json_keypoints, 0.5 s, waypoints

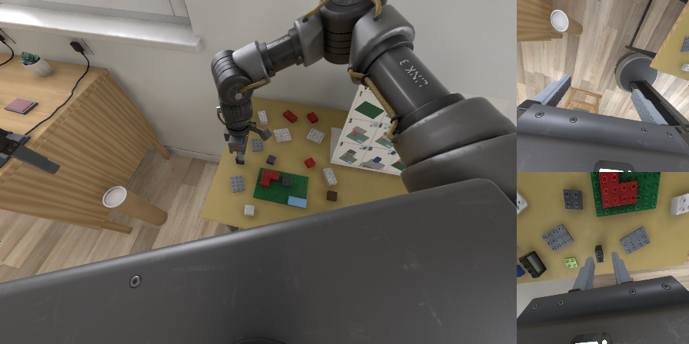R 469 -31 97, 0 0 -100, -94 33 0, 32. L 383 406 320, 0 0 -100, -33 -94 0, 110. Camera 112 -12 625, 45 -10 -89, -21 -98 0
{"right": {"points": [469.0, -30.9, 216.6, 493.0, -39.7, 96.6, 444.2, -22.6, 96.7]}, "left": {"points": [383.0, 407.0, 440.5, 361.2, 345.1, 320.8, 403.9, 467.9, 320.2]}}

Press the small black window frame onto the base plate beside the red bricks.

{"right": {"points": [485.0, -25.0, 199.5, 509.2, -34.4, 79.5, 461.4, -14.8, 79.5]}, "left": {"points": [383.0, 406.5, 440.9, 361.2, 344.7, 321.2, 403.8, 467.5, 320.6]}}
